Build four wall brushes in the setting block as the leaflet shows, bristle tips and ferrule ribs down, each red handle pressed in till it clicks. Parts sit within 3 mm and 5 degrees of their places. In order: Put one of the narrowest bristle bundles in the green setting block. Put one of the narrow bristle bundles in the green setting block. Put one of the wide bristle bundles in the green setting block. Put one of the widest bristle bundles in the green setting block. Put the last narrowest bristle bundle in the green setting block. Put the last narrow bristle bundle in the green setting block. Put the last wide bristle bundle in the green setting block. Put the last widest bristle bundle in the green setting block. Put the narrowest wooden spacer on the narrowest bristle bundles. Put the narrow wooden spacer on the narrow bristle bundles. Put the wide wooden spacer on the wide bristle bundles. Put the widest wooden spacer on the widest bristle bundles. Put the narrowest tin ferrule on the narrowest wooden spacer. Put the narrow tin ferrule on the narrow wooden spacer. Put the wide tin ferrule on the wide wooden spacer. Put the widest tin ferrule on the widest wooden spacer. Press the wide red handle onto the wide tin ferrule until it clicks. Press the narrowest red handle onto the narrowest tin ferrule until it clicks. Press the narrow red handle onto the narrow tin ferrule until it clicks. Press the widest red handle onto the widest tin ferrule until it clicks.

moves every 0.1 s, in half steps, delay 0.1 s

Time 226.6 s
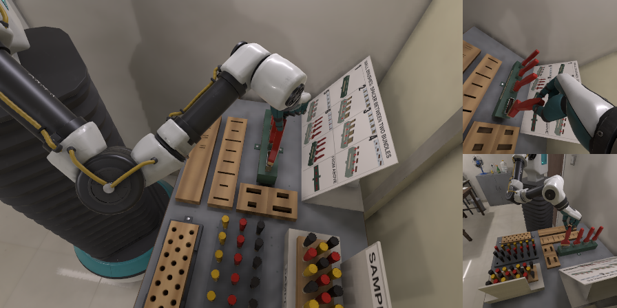C554 R538617360513599495535500594004t515534624i516560625m507545563r490543556l478542551e457590303

R496504512500464500500
R495500506502478501500
R496498502502490501500
hold
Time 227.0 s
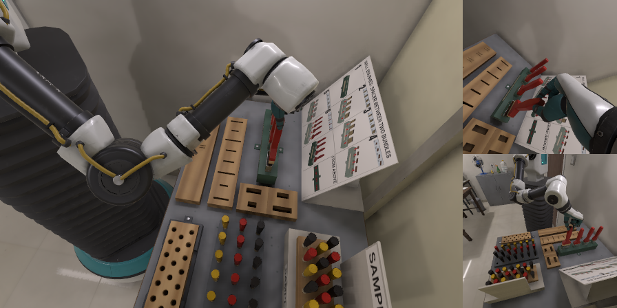C554 R537618363513599498516500599004t515534624i516560625m507545563r490543556l478542551e460590307

R497496500
hold
R497500500
R498506499502498501500
R498514496503498502500
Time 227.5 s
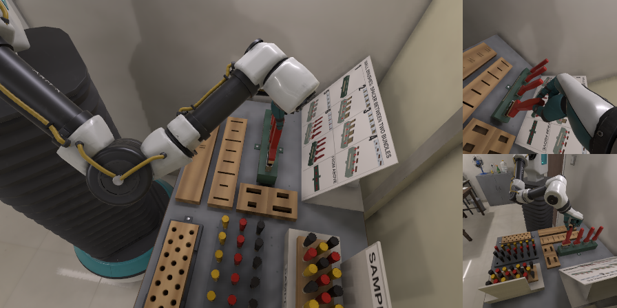C554 R537618362513599498515500599004t515534624i516560625m507545563r490543556l478542551e460590307

R498518499
R497516500
R496508502
R497500500
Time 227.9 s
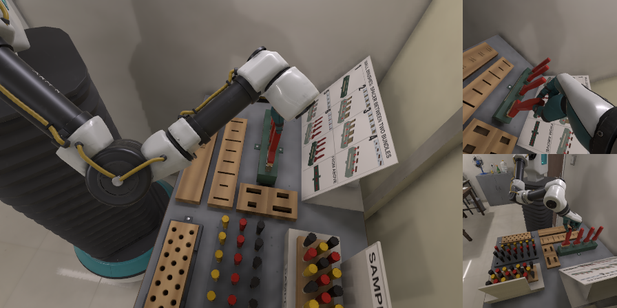C554 R537622362512599500514498599004t515534624i516560625m507545563r490543556l478542551e459590307

hold
hold
R499504502
R499514502
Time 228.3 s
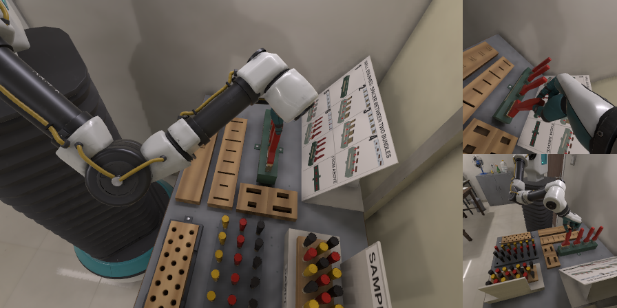C554 R537623362512599500514498599004t515534624i516560625m507545563r490543556l478542551e459590307

R496520502
R497518500
R497520500
R497524500
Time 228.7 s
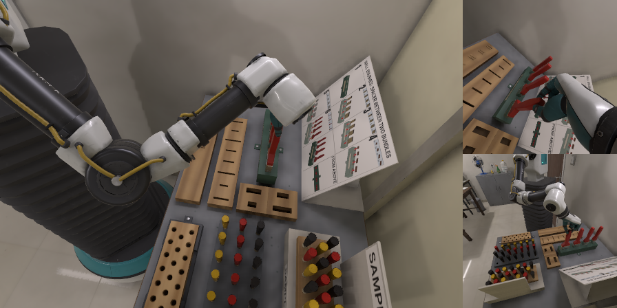C554 R537625362513599500514498599003t515535624i515561625m507545563r490543556l478542551e459591308

R497528500
R498532499499500502500
hold
hold
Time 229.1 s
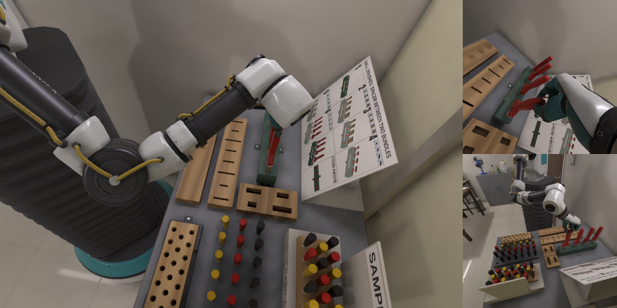C554 R537625362514599501514497599003t514535623i515561625m507545563r490543556l478542551e458592308

R498518503
R496504502
R498490503
R498480503
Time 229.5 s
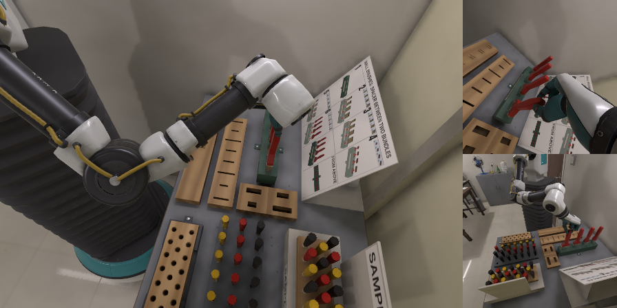C554 R537625362513599500515498599003t515535623i515562625m507545563r490543556l478542551e459592308

R498478503
hold
R494492501
hold
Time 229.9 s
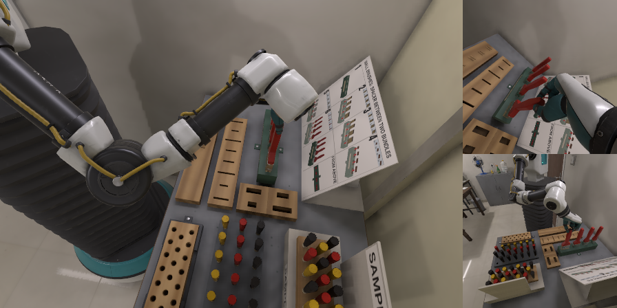C554 R537623362512599500514498599003t515535623i515562625m507545563r490543556l478542551e459591307

hold
hold
R499508502
R497516500
hold
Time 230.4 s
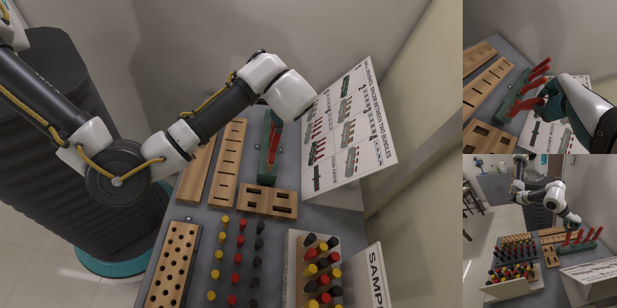C554 R537623362512599500514498599003t515535623i515562625m507545563r490543556l478542551e459591307

R497504500
hold
hold
Rt504531485i506467484
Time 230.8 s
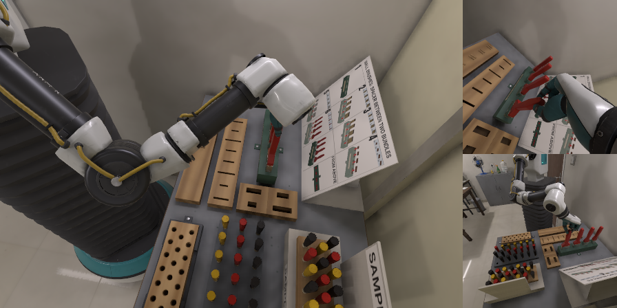C554 R537625362512599500514498599003t515535623i516562625m507545563r490543556l478542551e458591307

Rt501511496i502488496
Rt500499500i500501500
Rt500497500i499503500
Rt500496500i500505500
Rt501481500i500517500m500498503r500498503l501498503
Rt501480500i500517500m500499503r500497504l500499503
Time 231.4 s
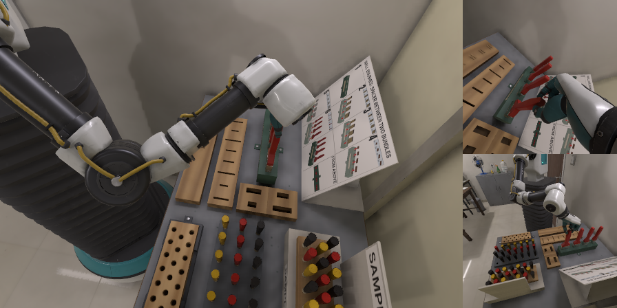C554 R537625362512599500514498599009t514532624i515565625m507545563r490543556l478542551e458592308

Rt500487500i499510500m500499509r500499505l500499504
Ri500501500m500499507r500499503l500499502
Rm499500506l500500502
R497490500m499501503r500500502l501498503
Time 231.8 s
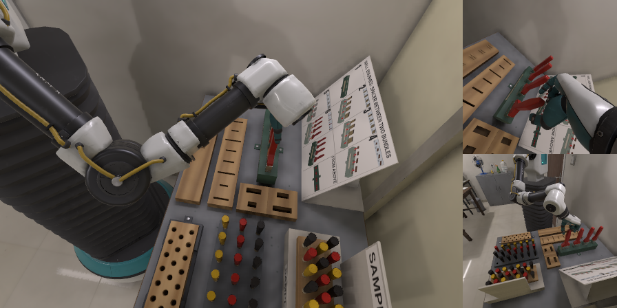C554 R537626362512599500514498599033t515514624i515580625m507543571r490541561l478540555e458592308

R497464500r500500502l501499504
R496436502m500500501r500500502
R488422503r500500502
R471426505r500500502
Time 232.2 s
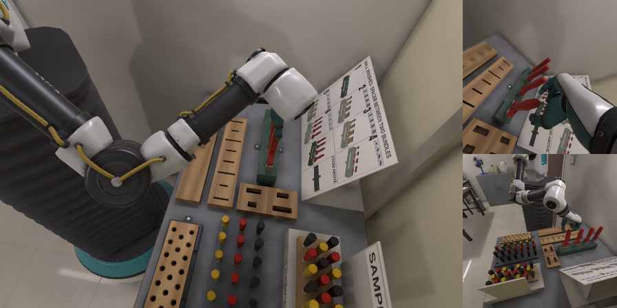C554 R537620362512599500514498599033t515514624i515579626m506544574r490540564l479539559e460590306

R443442509r500500502
R417460512
R394478516
R391490517
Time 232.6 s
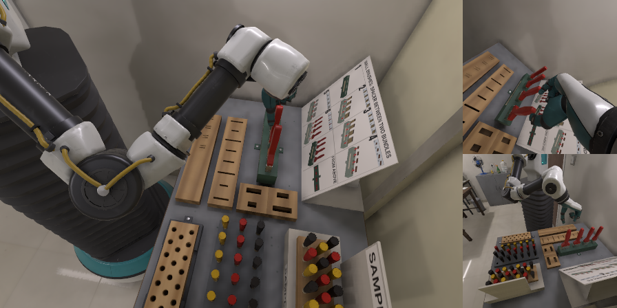C554 R528609363513599500515498599033t515514624i515579626m506543574r490540566l479539559e458584297

R423496514
R464498507
hold
hold
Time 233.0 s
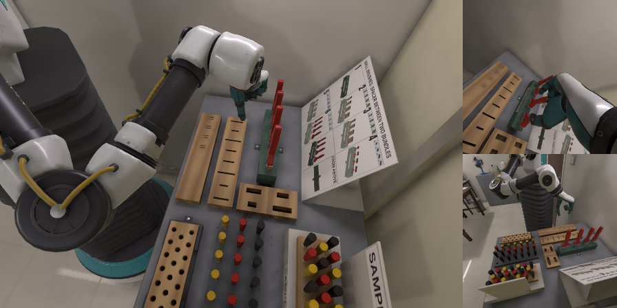C554 R513608365513599500515498599033t515514624i515579626m506543574r490540566l479539559e453577285

hold
hold
R498498503
R499500504
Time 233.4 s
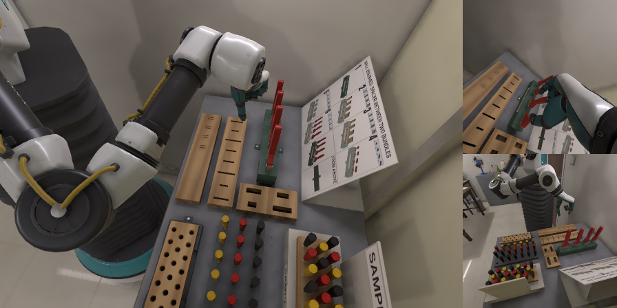C554 R514608365512599500514498599033t515514624i515579626m506543574r490540566l479539559e453577284

hold
hold
hold
hold
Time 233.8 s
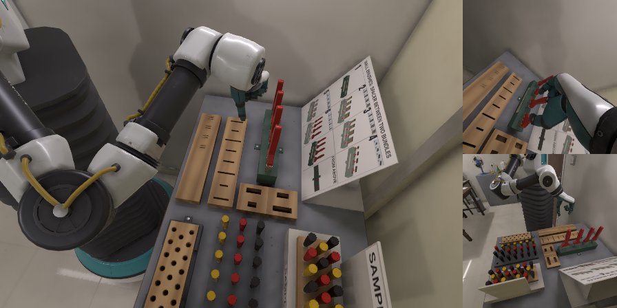C554 R514609366512599500514498599033t515514624i515579626m506543574r490540566l479539559e453578285

hold
hold
hold
hold
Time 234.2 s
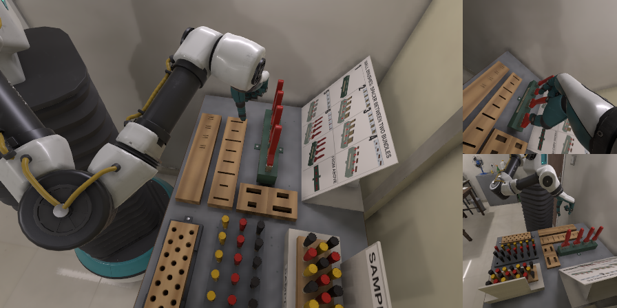C554 R514609366512599500514498599033t515514624i515579626m506543574r490540566l479539559e453578285

hold
hold
hold
hold
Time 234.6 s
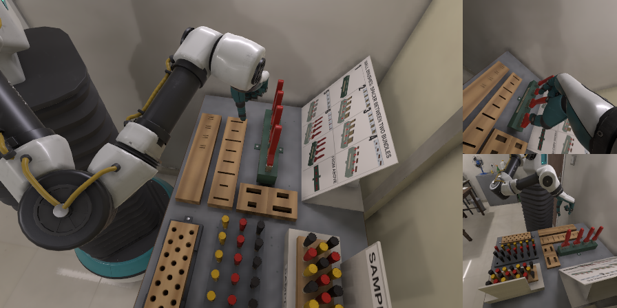C554 R514609366512599500514498599033t515514624i515579626m506543574r490540566l479539559e453578285

done
